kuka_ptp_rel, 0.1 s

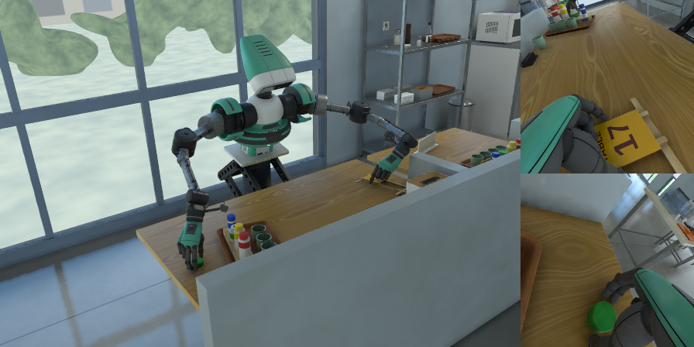R joints 103 67 -112 56 75 -43 48, 597 -643 16, -1 0 -100, 70 -72 -1, 54, tips 15 12 125, 23 81 125, 6 81 125, -10 40 66, -22 39 59. L joints 83 57 -79 64 124 -90 -72, 501 328 21, -37 -6 -93, -14 99 -1, 55, tips 15 2 126, 15 -94 126, 6 -43 73, -10 -40 65, -21 -39 59. Torso joints 162. Base. Camera 1890 -1164 913, -78 48 -39, 54 84 -6

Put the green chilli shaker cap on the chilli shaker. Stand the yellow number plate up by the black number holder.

R: GRIP(50.0)
R: SET_thumb({thumb_x -0.1, thumb_y 3.6, thumb_z 0.1})
R: SET_index({index_x 0.2, index_y -2.9, index_z 0.0})
R: SET_middle({middle_x 0.0, middle_y -3.1, middle_z 0.0})
L: GRIP(57.8)
L: SET_index({index_x 0.0, index_y 2.8, index_z -0.2})
